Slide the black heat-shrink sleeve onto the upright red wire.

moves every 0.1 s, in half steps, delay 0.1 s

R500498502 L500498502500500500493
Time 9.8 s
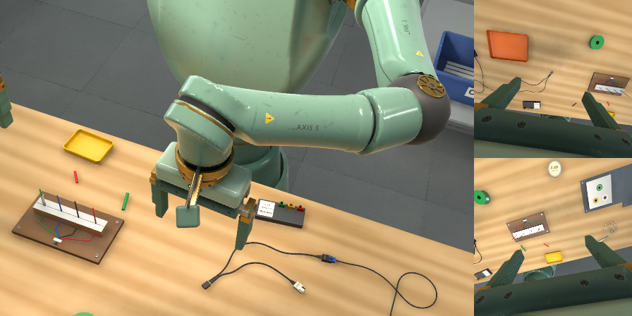C549 R408661409500600499408501540110e384619477 L500664359501600500408501539110e566623382

L500504506
L498514515501504498486
R500500500 L493530531505508495500
L486548551508512492492
L482562568511514487500
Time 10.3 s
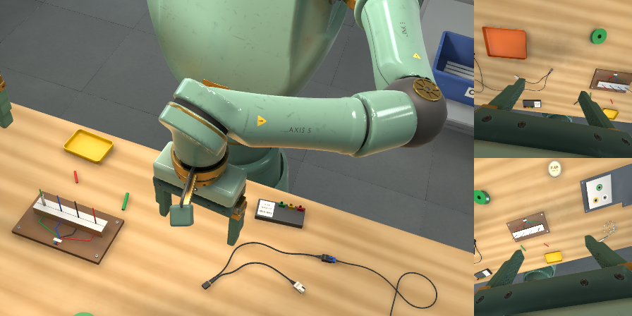C549 R408661409500600499408501540110e385619477 L498670365504600503410502544088e565626382

L477572582515518486493
L475574591517518485500
L474572595518518483493e447542511
L473566597520518483500
L471564598523518484493
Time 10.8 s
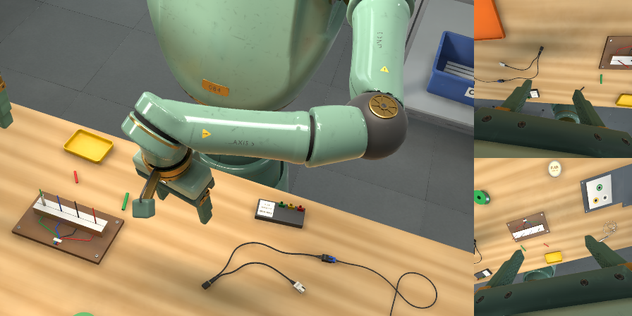C549 R408661409500600499408501540110e385619477 L491689388520597517419507558074e552635385

L471562600525518484500
L471560600527518483492
L471558598525520484500
L470558594525520486493e430552548
L475556580522518488500
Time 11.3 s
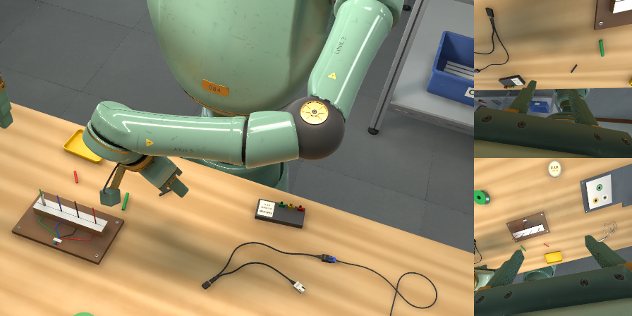C549 R408661409500600499408501540110e385619477 L483705414539586532431503573052e533646394

L482552560517518492493
L488542536509512496500
L494532518504506499500
L500520506
hold
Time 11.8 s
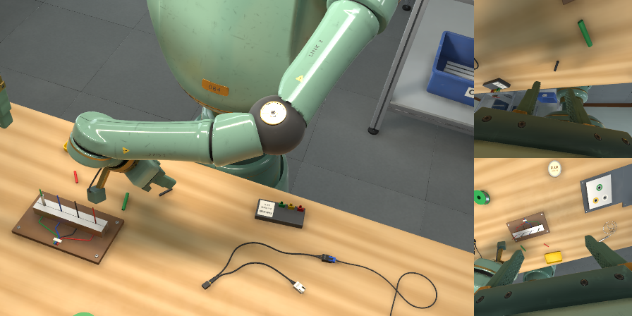C549 R408661409500600499408501540110e385619477 L481715423546581536439500579045e526654402

hold
hold
hold
L500506500500500500486
L500514500500500500472
L500524502
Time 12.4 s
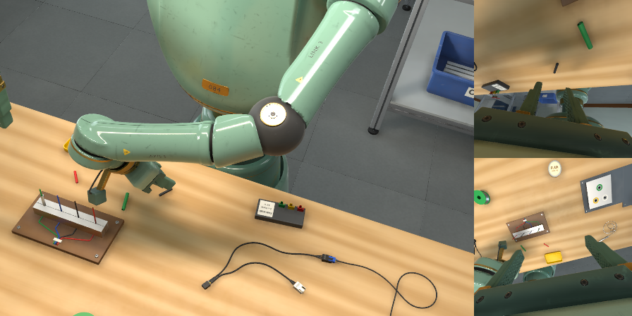C549 R408661409500600499408501540110e385619477 L481717423546582536439500579017e526655402

L502530501
L502534501
L500532500
L500528500
L500522500
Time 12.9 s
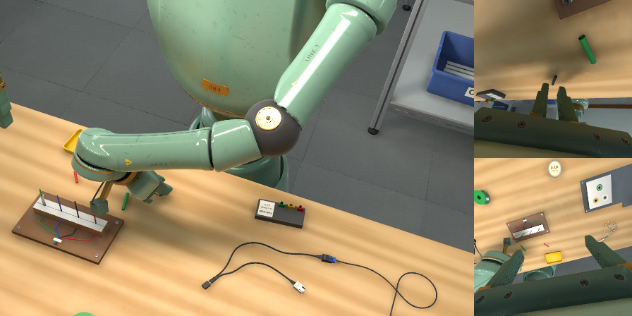C549 R408661409500600499408501540110e385619477 L481725423546581536439500579017e525659406

L500516502
L500508502
L500502500
hold
L500500500
L500500500500500500483
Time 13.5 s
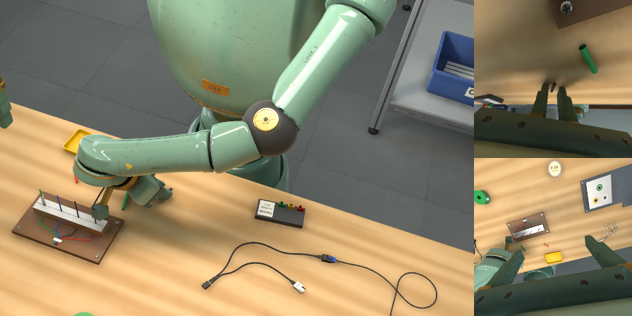C549 R408661409500600499408501540110e385619477 L481728423546582536439500579017e524661407

hold
hold
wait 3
L502490501
L500478500499500502500
L497466497490498509500e521488476
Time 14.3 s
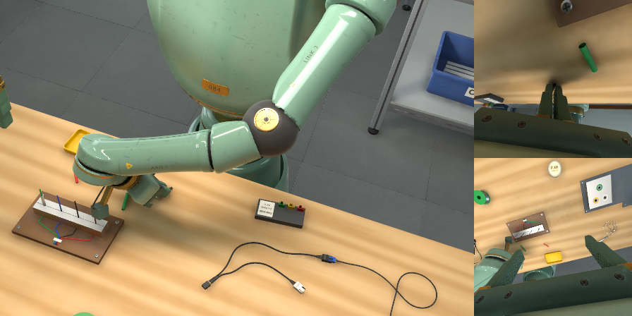C549 R408661409500600499408501540110e385619477 L481726423545582535439500579004e525660406

L495456495482496517500
L490448492472496528500
L485446487467494533500
L479448482464494536500
L474450478464492538500e533484475
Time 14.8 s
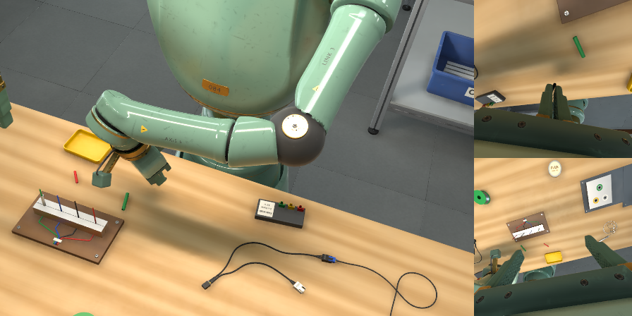C549 R408661409500600499408501540110e385619477 L477713420522597513435504576004e535654396

L469454475462492538500e525490484
L464458472462492538500
L461462468462492538500
L459466467462492538500
L458474463462492536500
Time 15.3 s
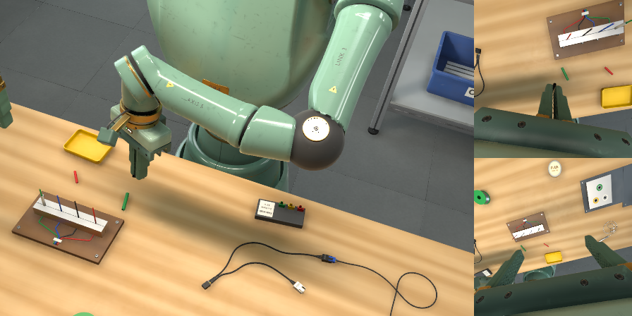C549 R408661409500600499408501540110e385619477 L468703412488597480428505569004e540652393

L456480464460490537500
L456486464460490539500
L456490465460490539500
L461500468464490536500
L466504471466490531500
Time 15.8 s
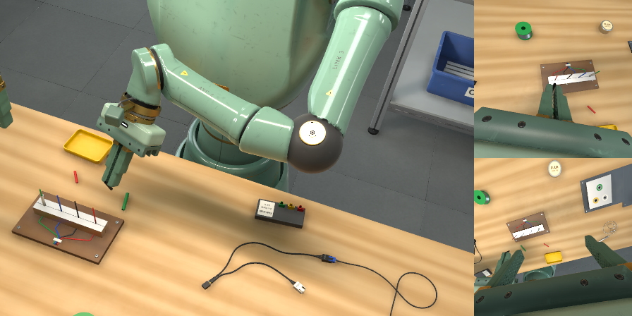C549 R408661409500600499408501540110e385619477 L456699402462576447420502561004e539657395

L474510480471492526500
L482510486476494520500
L490510492485496514500
L495506495492498508500
L500504498
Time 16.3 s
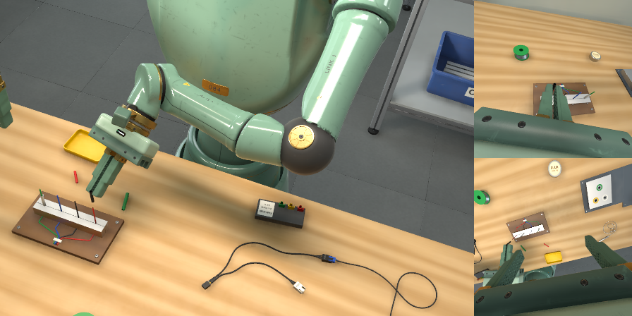C549 R408661409500600499408501540110e385619477 L452701399454558433417499556004e538661399

L500502500498500500500
hold
hold
L500506500498500499500
L500512500
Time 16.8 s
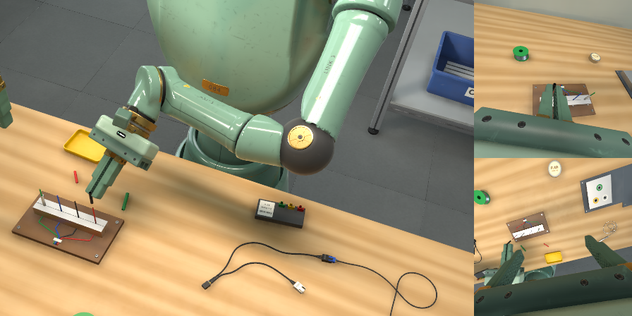C549 R408661409500600499408501540110e385619477 L451702399454557432417500556004e538662399

L500514502498500499500
L500512502
L500510502
L500510500
L500510500
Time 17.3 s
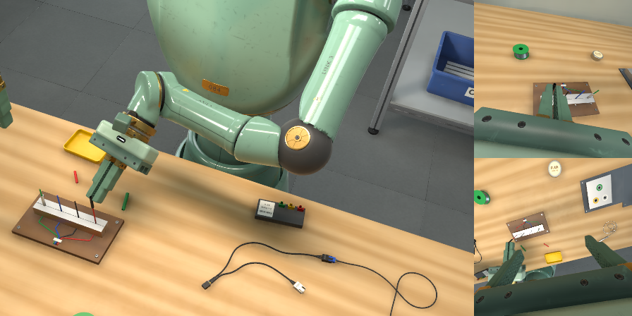C549 R408661409500600499408501540110e385619477 L451705399454557432417501556004e538663400

L500508502
hold
hold
L502500500
hold
hold
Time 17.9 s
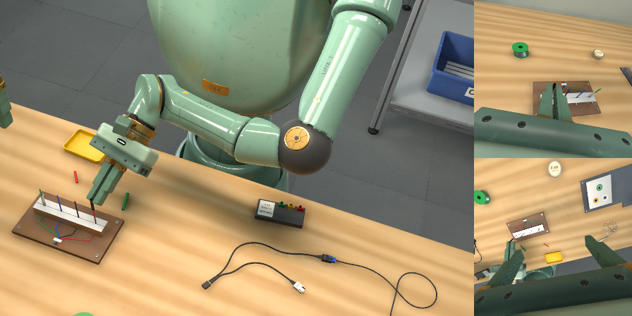C549 R408661409500600499408501540110e385619477 L452707399454557432417501556004e538663400

hold
L500506500e496496499
L500514500
L500522500
L500528502
L500532502
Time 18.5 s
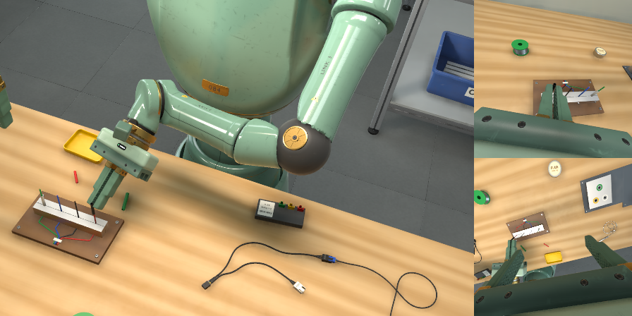C549 R408661409500600499408501540110e385619477 L451711399454557432417501556004e538664401

L500530502
L500524500e497504505
L502520501e497502503
L500514502e497500503
L500508502
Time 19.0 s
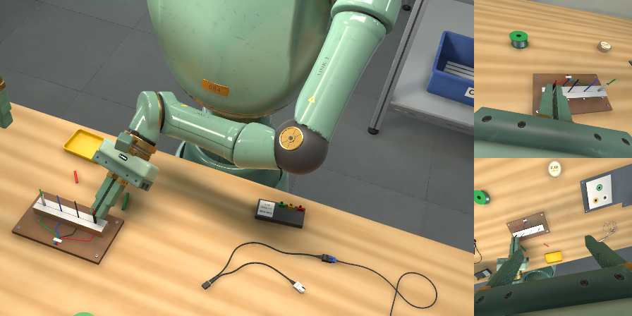C549 R408661409500600499408501540110e385619477 L451717399454557432417501556004e537666402

hold
hold
hold
L500500500500500500513
hold
hold
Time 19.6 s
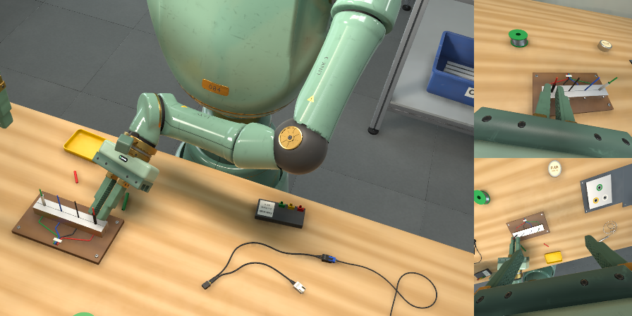C549 R408661409500600499408501540110e385619477 L451718399454557432417501556017e537666403

hold
L502498501
L506494509
L510488516
L516470523
L519454528500498500509
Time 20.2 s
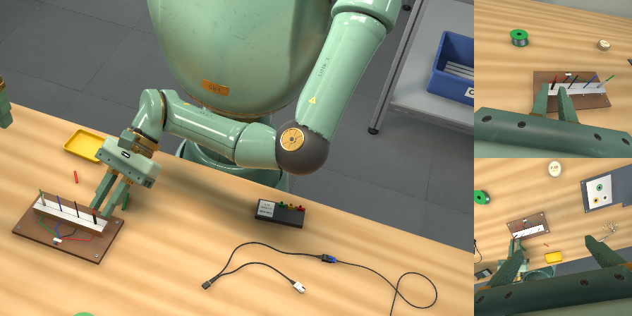C549 R408661409500600499408501540110e385619477 L453715402454557432418501557017e538667403

L519440526e509500496
L515436521500500500509e504496493
L510438514e503496495
L506446509498500500510e500498498
L503460505
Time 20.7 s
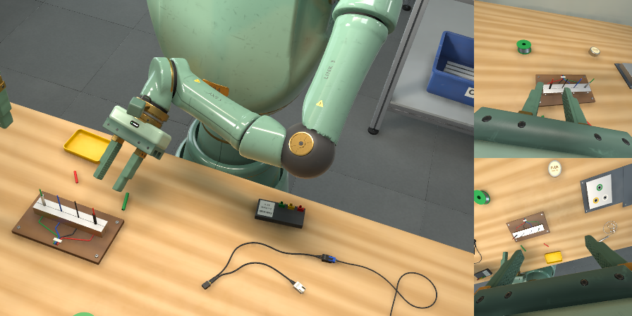C549 R408661409500600499408501540110e385619477 L457700407454557432417501556045e540666401

L503474503
hold
hold
L500498502
L500498502
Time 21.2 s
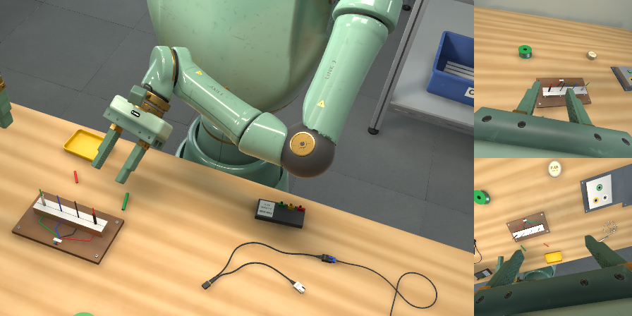C549 R408661409500600499408501540110e385619477 L457697407454557432417501556045e540667402

hold
hold
hold
hold
hold
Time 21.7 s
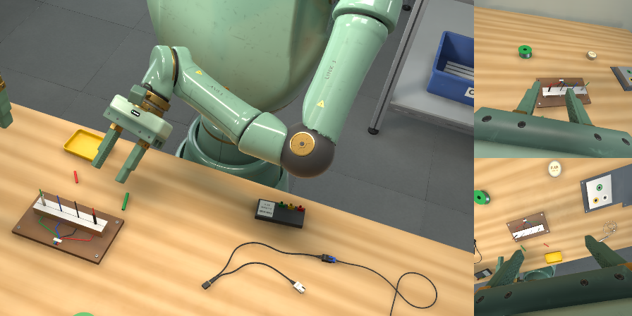C549 R408661409500600499408501540110e385619477 L457697407454557432417501556045e540667402

done
